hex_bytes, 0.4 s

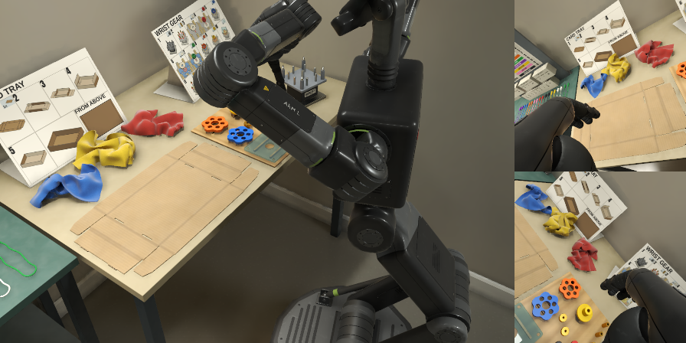R 23 718 1473, 0 100 0, -96 0 27, 96, tips 15 -12 123, 21 106 124, 4 106 125, -13 107 122, -28 104 102. L -14 683 1164, 0 100 0, 96 0 -27, 96, tips 15 12 123, 21 -106 124, 4 -106 125, -13 -107 122, -28 -104 102. Base. Camera 1069, -2 64 77, 100 3 0

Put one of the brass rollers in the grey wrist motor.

8067FF7FE8008008002AF8008008007BE80080080D5426D980D59878082765A84D7F98017FF800800800000800800800800800800800800800800800800800800800800800800
